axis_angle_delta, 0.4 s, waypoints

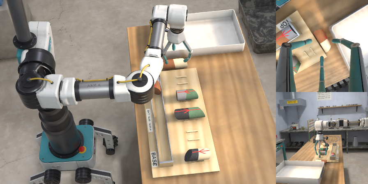R 608 145 892, 0 11 -99, 84 54 5, 83, tips 0 -48 200, 41 24 200, -41 23 199. Camera 470 -1030 2228, -3 59 -80, 100 -3 -6

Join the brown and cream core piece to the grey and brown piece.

position: -0.1 0.6 -5.5; rotation: -0.99 -0.06 0.15 3.3; gripper: 7.2; thumb: 0.0 0.5 0.0; index: -0.4 -0.3 0.0; middle: 0.4 -0.2 0.0
